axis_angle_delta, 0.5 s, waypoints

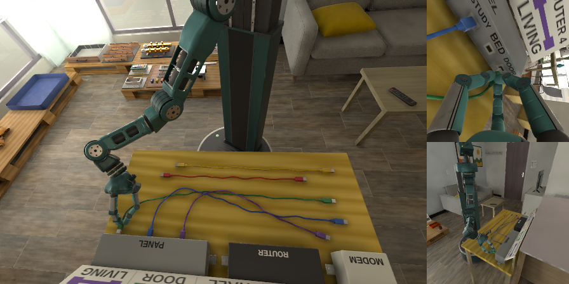R 664 -20 48, 73 44 -52, 67 -61 43, 5, tips 0 -14 152, 1 1 149, -14 8 151. Base. Camera 574 367 684, -42 -39 -82, -57 82 -10

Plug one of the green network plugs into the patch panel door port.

position: 1.1 0.4 -0.3; rotation: -0.80 -0.60 -0.03 0.5; gripper: 0.0; thumb: -0.1 0.8 -0.4; index: -0.1 -0.1 -0.1; middle: 0.8 -0.8 -0.6
base: 0.0 0.0 0.0
